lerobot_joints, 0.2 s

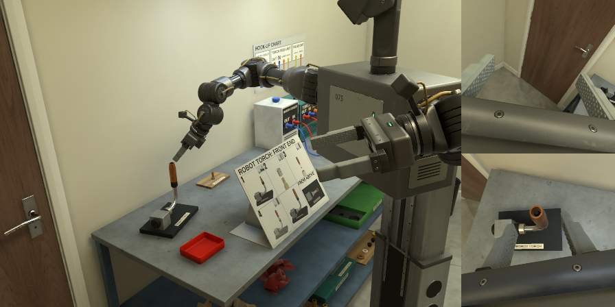R joints 99 87 -108 119 -61 -39 -33, 464 -596 1111, 54 -35 -77, -55 -83 0, 60. L joints 54 94 -15 141 -45 -4 -56, 457 348 1438, 86 -45 -25, -46 -89 1, 110. Torso joints 893. Camera 794 858 1688, -32 -87 -37, -93 37 -6
{"right_j1.pos": 98.7, "right_j2.pos": 86.9, "right_j3.pos": -107.5, "right_j4.pos": 118.7, "right_j5.pos": -61.3, "right_j6.pos": -39.1, "right_j7.pos": -33.2, "right_grip.pos": 54, "left_j1.pos": 53.9, "left_j2.pos": 93.8, "left_j3.pos": -15.2, "left_j4.pos": 140.9, "left_j5.pos": -44.7, "left_j6.pos": -4.1, "left_j7.pos": -55.9, "left_grip.pos": 100, "t1.pos": 893.4}

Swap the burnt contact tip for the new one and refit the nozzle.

{"right_j1.pos": 98.8, "right_j2.pos": 87.0, "right_j3.pos": -107.5, "right_j4.pos": 118.7, "right_j5.pos": -61.3, "right_j6.pos": -39.1, "right_j7.pos": -33.2, "right_grip.pos": 54, "left_j1.pos": 53.9, "left_j2.pos": 94.0, "left_j3.pos": -15.3, "left_j4.pos": 141.0, "left_j5.pos": -44.5, "left_j6.pos": -4.0, "left_j7.pos": -55.9, "left_grip.pos": 100, "t1.pos": 893.4}
